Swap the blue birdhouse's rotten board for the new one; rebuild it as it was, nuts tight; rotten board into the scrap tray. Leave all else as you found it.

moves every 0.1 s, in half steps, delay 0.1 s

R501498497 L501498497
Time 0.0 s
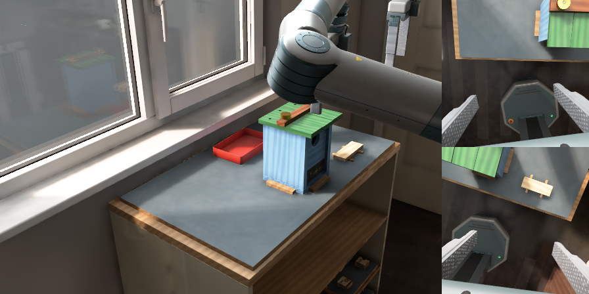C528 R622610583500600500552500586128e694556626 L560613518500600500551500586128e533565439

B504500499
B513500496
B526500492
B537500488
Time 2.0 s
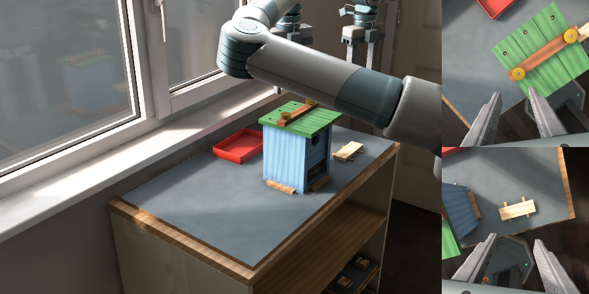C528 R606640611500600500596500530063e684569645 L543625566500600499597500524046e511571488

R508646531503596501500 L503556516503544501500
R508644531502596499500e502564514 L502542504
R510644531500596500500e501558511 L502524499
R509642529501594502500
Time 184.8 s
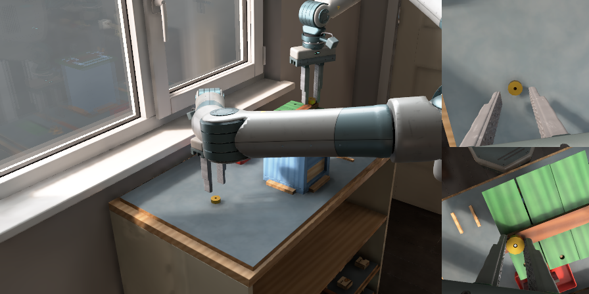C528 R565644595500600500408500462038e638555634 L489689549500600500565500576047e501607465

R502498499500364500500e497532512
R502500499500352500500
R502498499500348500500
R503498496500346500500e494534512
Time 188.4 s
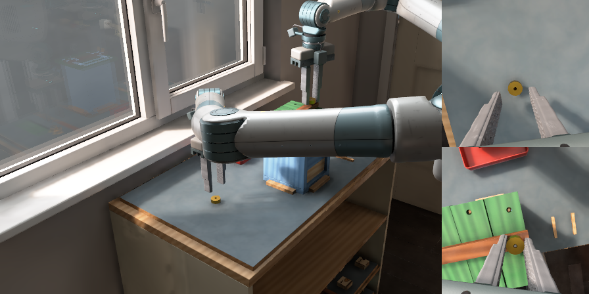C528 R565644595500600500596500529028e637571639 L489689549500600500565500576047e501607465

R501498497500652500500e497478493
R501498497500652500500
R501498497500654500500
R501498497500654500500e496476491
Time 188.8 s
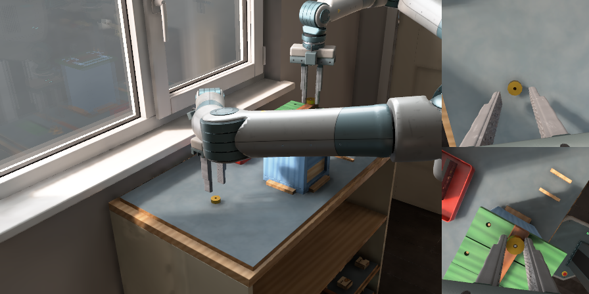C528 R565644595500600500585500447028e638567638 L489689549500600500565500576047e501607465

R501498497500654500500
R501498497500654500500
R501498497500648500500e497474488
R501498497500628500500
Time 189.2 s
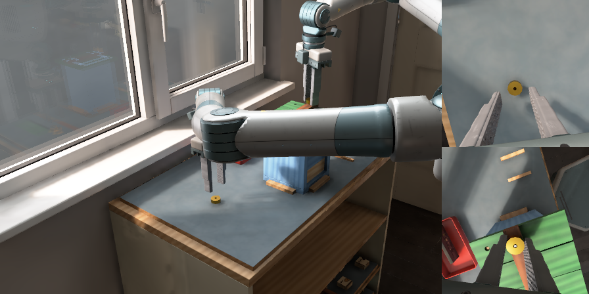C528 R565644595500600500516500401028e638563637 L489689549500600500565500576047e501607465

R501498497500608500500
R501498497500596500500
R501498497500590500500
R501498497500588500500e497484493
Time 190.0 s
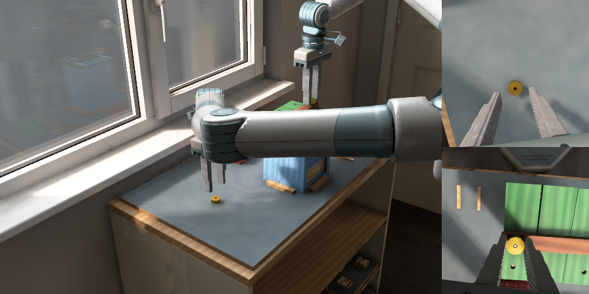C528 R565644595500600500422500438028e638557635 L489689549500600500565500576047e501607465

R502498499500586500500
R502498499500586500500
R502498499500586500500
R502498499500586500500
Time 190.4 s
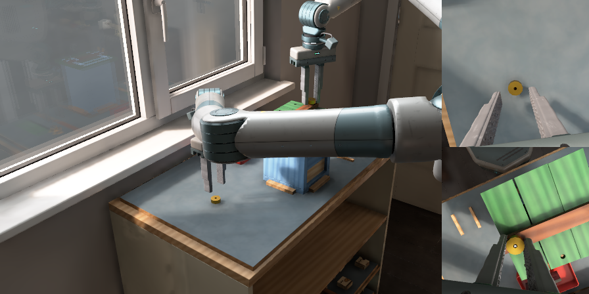C528 R565644595500600500402500481028e638554633 L489689548500600500565500576047e501607465

R502498499501586502500e494480487
R502498499501586502500
R502498499501586502500
R502498499500586500500
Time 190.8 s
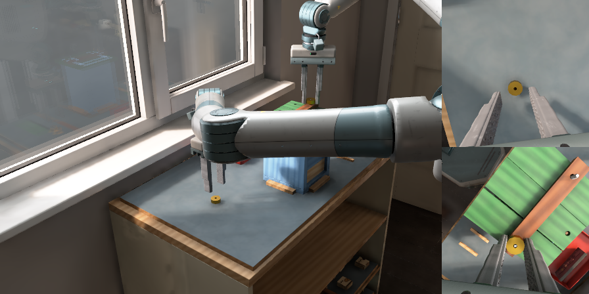C528 R565644595500600500404500528028e638550631 L489689549500600500565500576047e501607465

R502498499500578500500
R502498499500556500500
R502498499500496500500
hold
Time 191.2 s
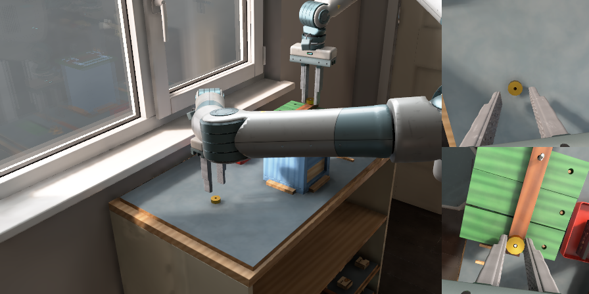C528 R565644595500600500417500556028e637549630 L489689549500600500565500576047e501607465

hold
hold
hold
R501498497500496500518 L501516497
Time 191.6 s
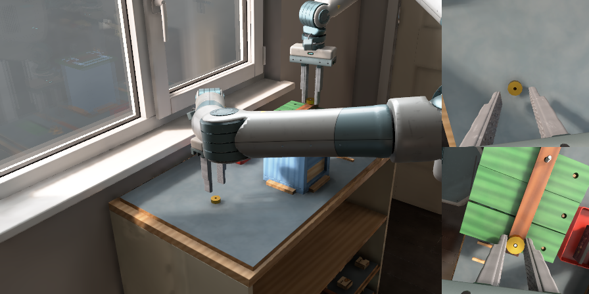C528 R565644595500600500413500548028e638549631 L489689549500600500565500576047e501607465

R501494497 L501534497
R502474499 L502554499
R508450503 L502558499
R531426519 L502552499
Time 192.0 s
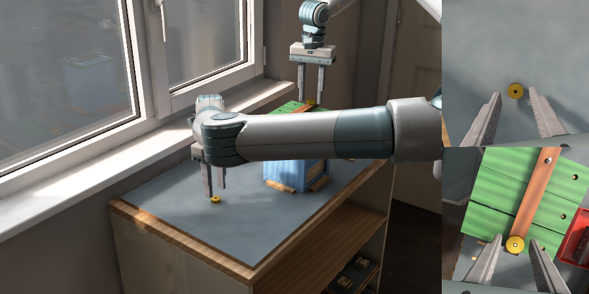C528 R565641595500600500412500547046e638548631 L489696549500600500565500576047e501611466

R559420536501498502540 L503540496
R594436558500498500540e612488527 L504524498
R615460574500500500514 L504512498500500500471
R628480583
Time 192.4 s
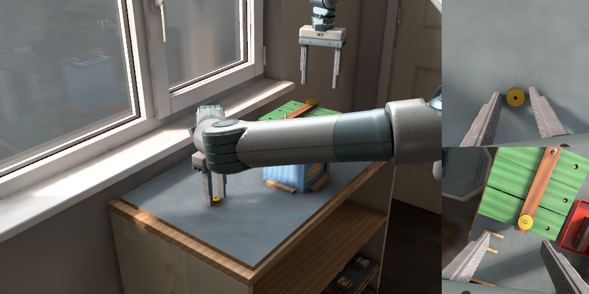C528 R577630603499600500412499547088e655546634 L489701548500600500565500576030e502614466

R632488588
R634490587
R634490587 L502496499501498502500
R630480583e641572517 L502480499501490502500
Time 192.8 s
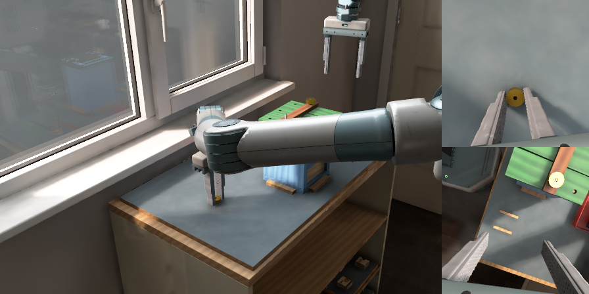C528 R598629617499600500412499547090e681554640 L489702548500600500565500576029e502614466

R618464577e626568509 L503458501500474500500
R588448556 L507430501500440500500
R556440533 L517412503500406500500
R526452512 L528406507500382500500
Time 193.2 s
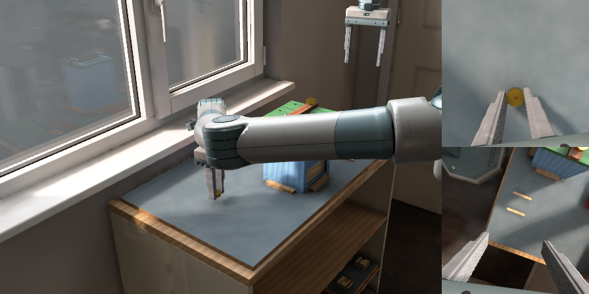C528 R614622628499600500412499547090e698562640 L490693549500600500542500591029e501610466

R508470503 L538408511500374500500
L547412515499370498500
L553414519500370500500
L558416519500370500500e502454519
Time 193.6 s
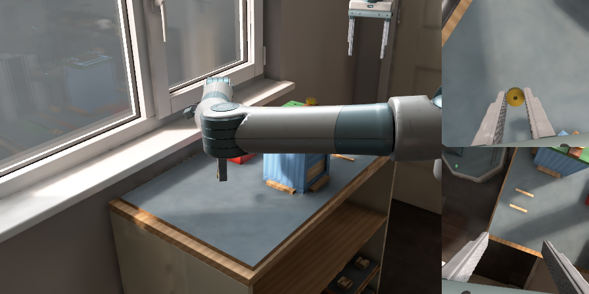C528 R615619628500600500412500547090e699562640 L497679552500600500472500596029e501603467

L557416517500370500500
L557416517500368500500
L557416517502366499500
L560414518502366499500
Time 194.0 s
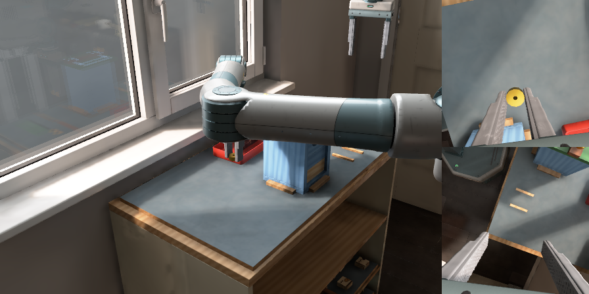C528 R615619628500600500412500547090e699562640 L506665555500600500415500553029e501595470

L560414518500364500500
L562414519499364498500
L560414520500364500500
L560414520500364500500
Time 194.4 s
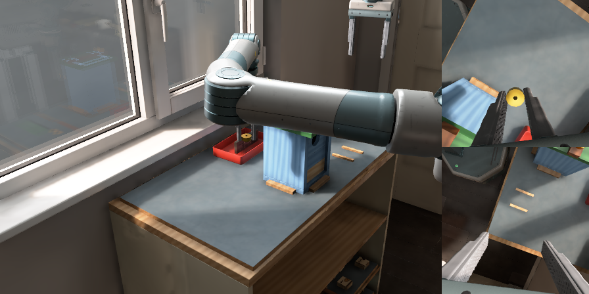C528 R615619628500600500412500547090e699562640 L516652559500600500402500481029e503587474

L560414518500364500500
L560412518500364500500
L560414518500364500500e524430533
L560412518500362500500
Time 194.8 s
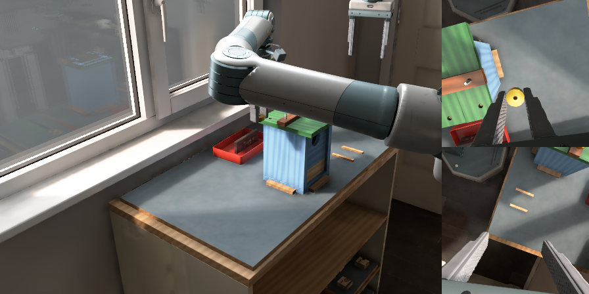C528 R615619628500600500412500547090e699562640 L525638562500600500442500419029e506577479

L560412518500360500500
L562412519500360500500
L565414520500358500500
L566422522500360500500
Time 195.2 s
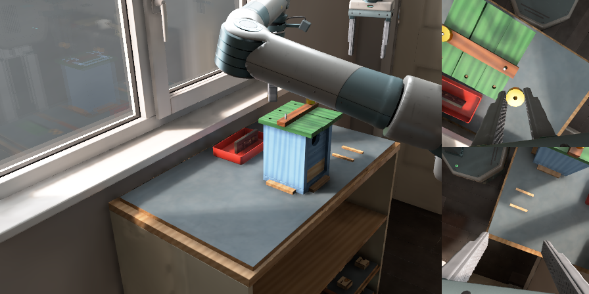C528 R615619628500600500412500547090e699562640 L535624566500600500516500401029e512564484

L554458516500372500500
L538500511502392499500
L521530503502428499500
L509538500
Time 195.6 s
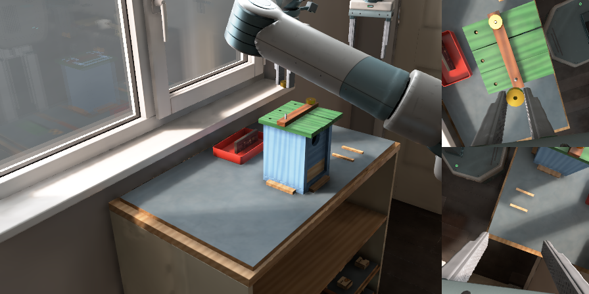C528 R615619629500600500412500547090e699562640 L542621568500600500571500430029e516558487

L503528496
hold
L501504497500498500500
L501498497
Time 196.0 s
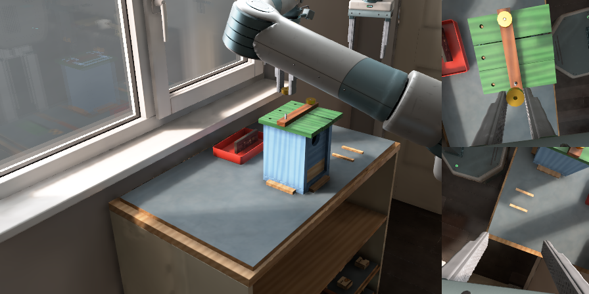C528 R615619628500600500412500547090e699562640 L542625568500600500575500434029e515559487

hold
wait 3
R498496496 L500498496
L499498494
hold
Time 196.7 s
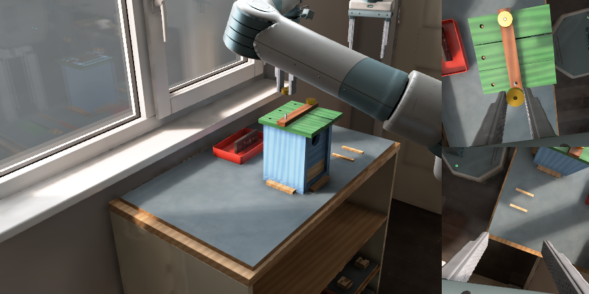C528 R615619628500600500412500547090e698561640 L542625568500600500576500434029e515559487

hold
R500498496
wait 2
L501528497500496500500
L502556499500492500500
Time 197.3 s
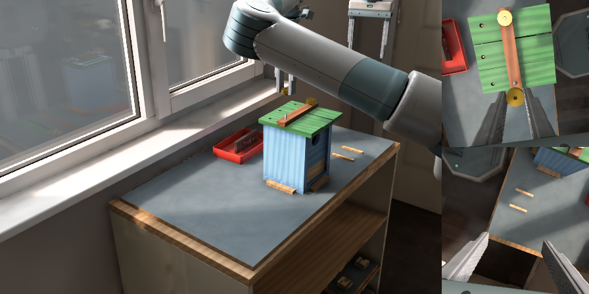C528 R615619628500600500412500547090e698561640 L542625568500600500576500435029e515560487

L501576497500492500500
L502576499
L501562497
L501544497
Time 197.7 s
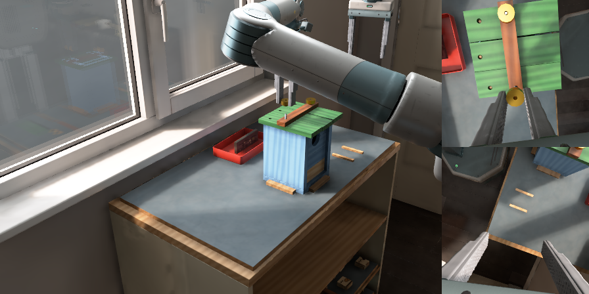C528 R614619628500600500412500547090e698561640 L542636568500600500578500437029e513566488

L503524496
hold
hold
L500500496
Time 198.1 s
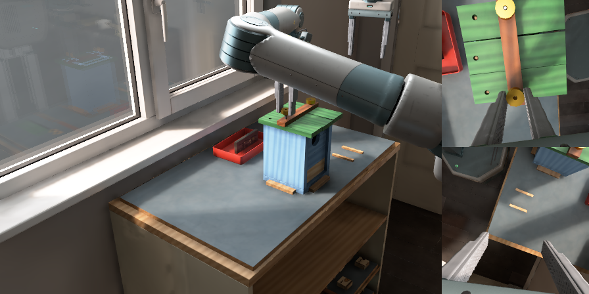C528 R615619628500600500412500547090e698561640 L542641568500600500578500438029e513568489

hold
hold
L501502497
L501508497
L499510498
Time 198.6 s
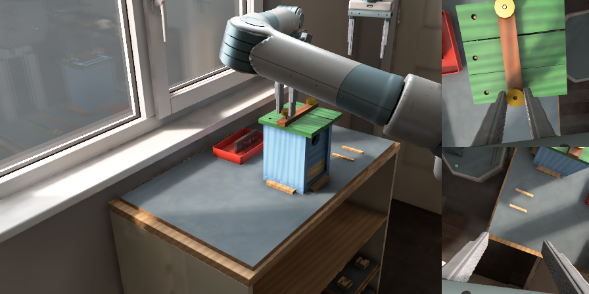C528 R615619628500600500412500547090e698561640 L542641568500600500578500437029e512568489

L499508498500508500500
L501504497500546500500
L501502497500592500500
L501500497500628500500
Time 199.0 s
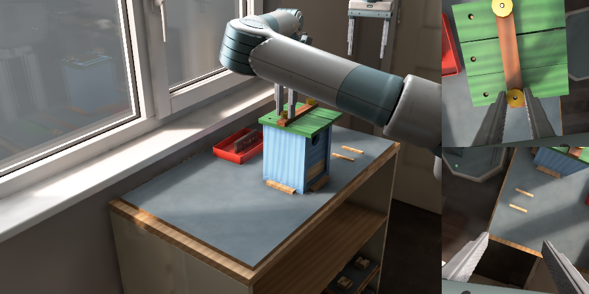C528 R615619628500600500412500547090e698561640 L542643568500600500570500428029e512570489

L501500497500646500500
L501500497500652500500e495526504
L503500496500654500500
L503500496500654500500
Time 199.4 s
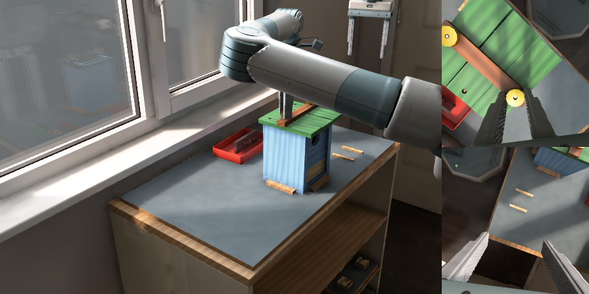C528 R615619628500600500412500547090e698561640 L542643568500600500498500400029e511574489

L503500496500654500500
L502500495500654500500
L502500495500652500500
L502500495500652500500
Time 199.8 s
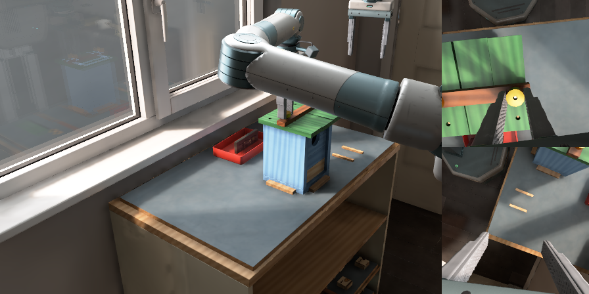C528 R614619628500600500412500547090e698561640 L542643569500600500423500436029e510578490

L502500495500654500500
L500500496500654500500
L500500496500654500500
L500500496500654500500e499514503
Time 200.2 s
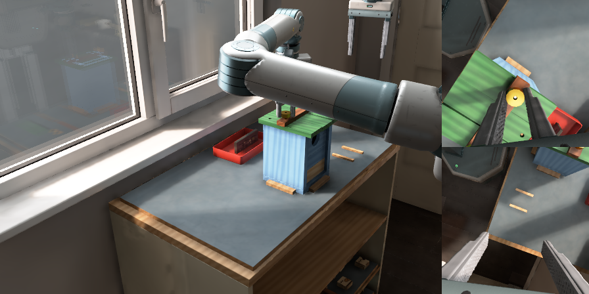C528 R615619628500600500412500547090e698561640 L542643569500600500401500516029e510582490

L500500496500654500500
L500500496500654500500
L500500496500652500500
L500500496500652500500
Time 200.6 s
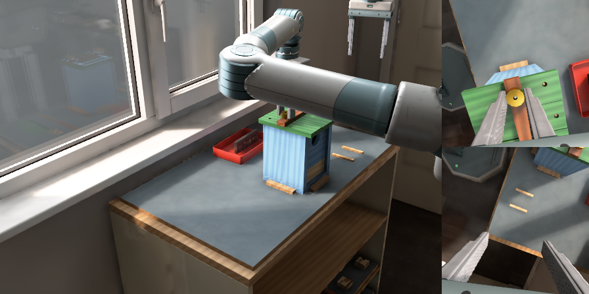C528 R615619628500600500412500547090e698561640 L543643569500600500447500585029e510584490

L498500496500652500500
L498500496500654500500
L498500496500654500500
L498500496500644500500e501504502
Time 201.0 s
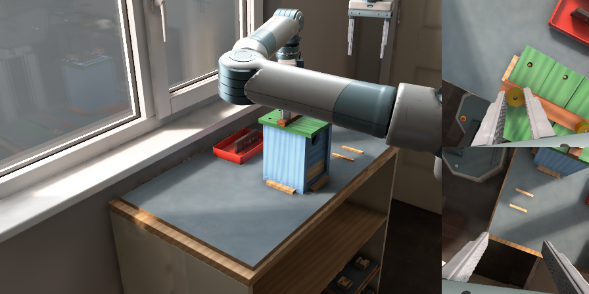C528 R615619628500600500412500547090e698561640 L543643568500600500529500596029e509586490

L499500498500568500500e505454496
L499500498500476500510e508430494
L499500498500400500509
L498500496500364500500
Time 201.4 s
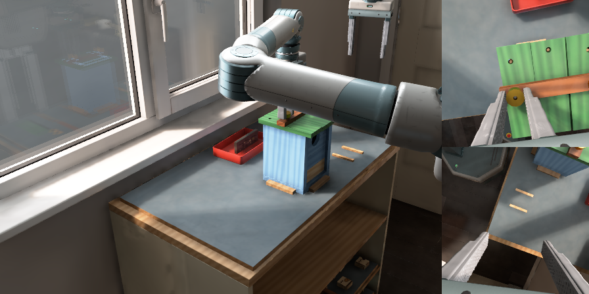C528 R614619628500600500412500547090e698561640 L542643568500600500557500582039e510579490

L501496497500352500500
L500496496500350500500e506470499
L500498496500348500500
L501498497501348502500
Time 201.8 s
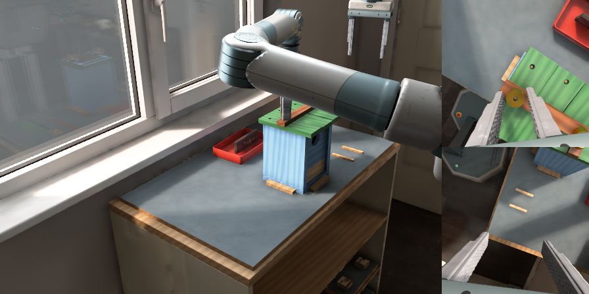C528 R614619628500600500412500547090e698561640 L542643568500600500479500598038e511574489

L501498497500348500500
L501498497500348500500
L501498497500348500500
L501498497500348500500e510470502
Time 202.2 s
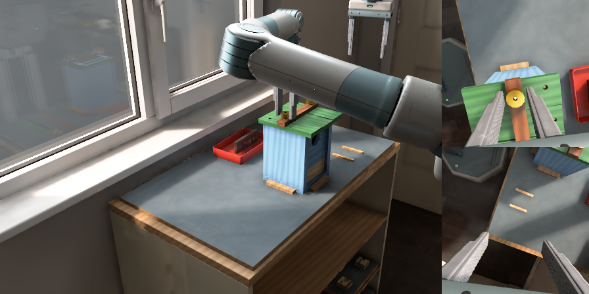C528 R615619628500600500412500547090e698561640 L542643568500600500413500549038e512570489

L501498497501348502500
L501498497501346502500
L503498496500346500500
L501498497500344500500e514466502
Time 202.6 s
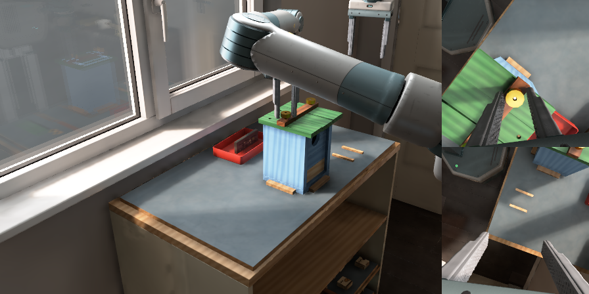C528 R615619628500600500412500547090e698561640 L542643568500600500406500467038e514564489

L498498496500342500500
L498498496500342500500
L500498496501340502500
L501496497501340502500
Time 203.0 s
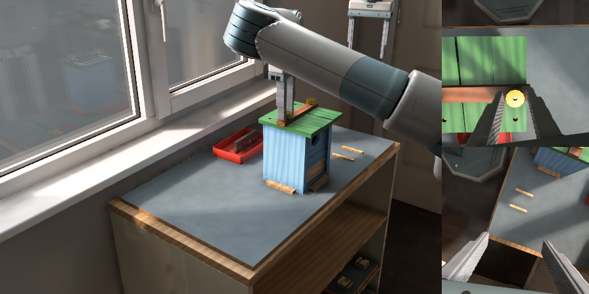C528 R615619628500600500412500547090e698561640 L542643568500600500465500406038e516558489

L501498497500340500500e526454508
L501498497500340500500
L501498497500356500500
L501498497500400500500
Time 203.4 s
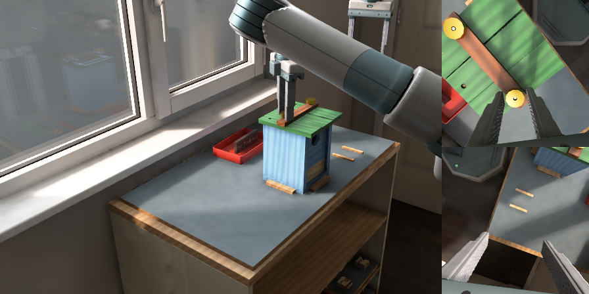C528 R615619628500600500412500547090e698561640 L542643568500600500551500414038e521550490

L500498496500446500500
hold
hold
hold
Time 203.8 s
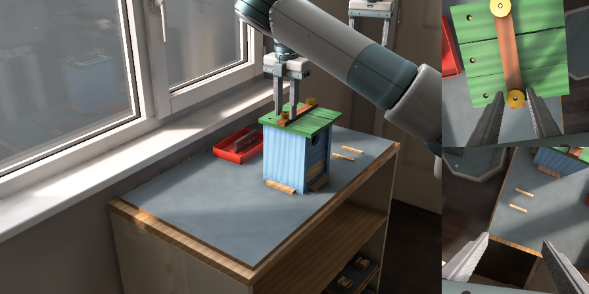C528 R615619628500600500412500547090e698561640 L542643568500600500576500435038e522548490

L501498497500550500480
L501498497500600500500
L501498497500640500500
L501498497500654500500
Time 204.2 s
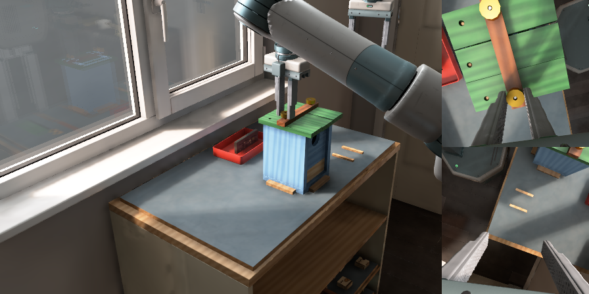C528 R615619628500600500412500547090e698561640 L542643568500600500553500415029e520552490

L501498497502660499500
L501498497502660499500
L501498497500658500500e480546500
L501498497500656500500
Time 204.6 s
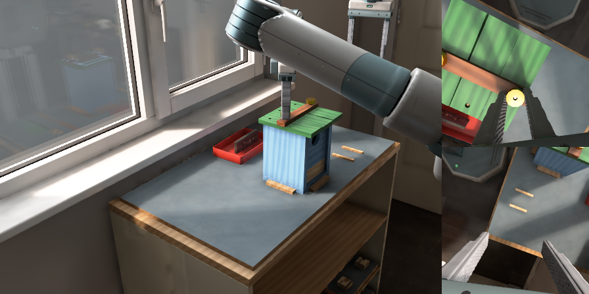C528 R614619628500600500412500547090e698561640 L542643568500600500479500402029e516558489

L501498497500654500500
L500498496499654498500
L500498496499654498500e487538502
L500498496500654500500
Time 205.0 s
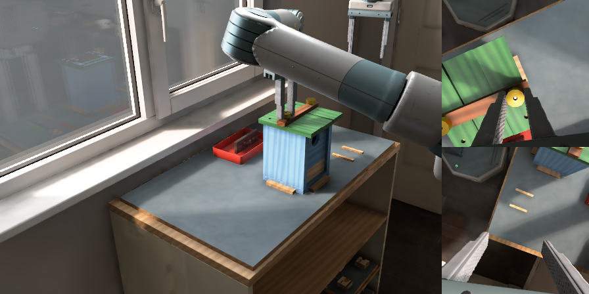C528 R615619628500600500412500547090e698561640 L542643569500600500407500462029e513566489

L500498496500654500500
L500498496500654500500
L500498496500654500500e494530505
L500498496500654500500
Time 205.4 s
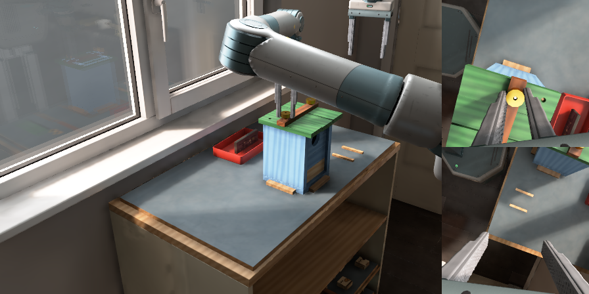C528 R615619628500600500412500547090e698561640 L542643568500600500411500545029e512571489

L500498496500652500500
L500498496500652500500
L500498496500652500500
L500498496500654500500e498522505
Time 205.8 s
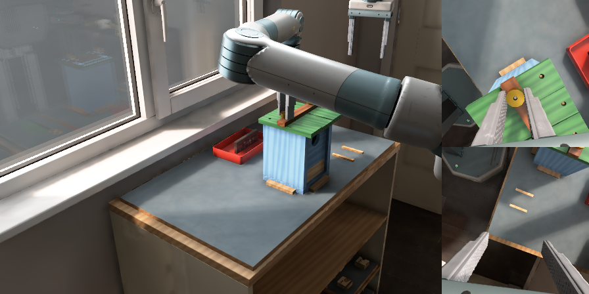C528 R615619628500600500412500547090e698561640 L542643568500600500475500597029e511575489

L498498496500654500500
L498498496500654500500
L499498498500654500500
L499498498500654500500
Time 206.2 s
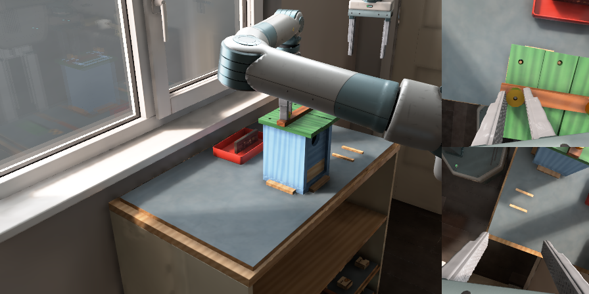C528 R615619628500600500412500547090e698561640 L542643568500600500557500582029e510579489

L499498498500632500500
L501498497500550500500
L501498497500458500510e503488501
L501498497500390500509
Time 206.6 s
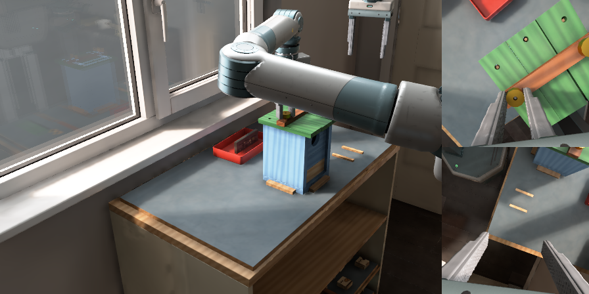C528 R614619628500600500412500547090e698561640 L542643568500600500593500538029e510581490

L501498497500360500500
L501498497500350500500
L501498497500348500500
L501498497500348500500
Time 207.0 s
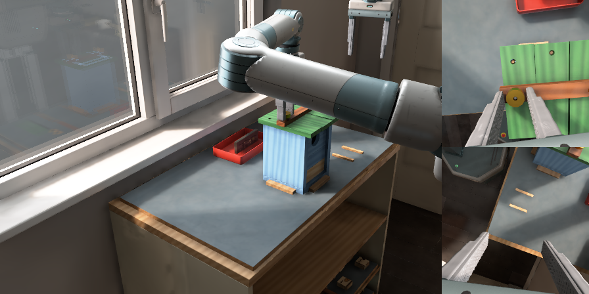C528 R615619628500600500412500547090e698561640 L542643568500600500542500591038e510577489

L501498497500348500500
L501498497500346500500e507472501
L501498497500346500500
L500498496500346500500
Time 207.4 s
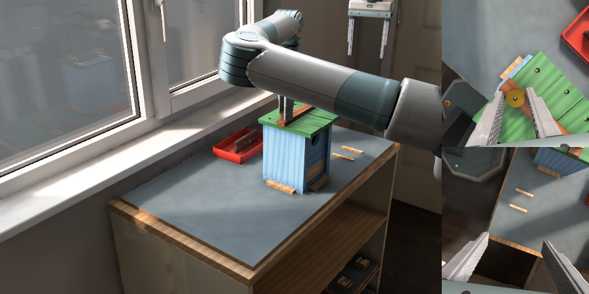C528 R614619628500600500412500547090e698561640 L542643569500600500459500591038e511573489

L502498495500346500500
L500498496500346500500
L501498497500348500500
L501498497500348500500e511470504
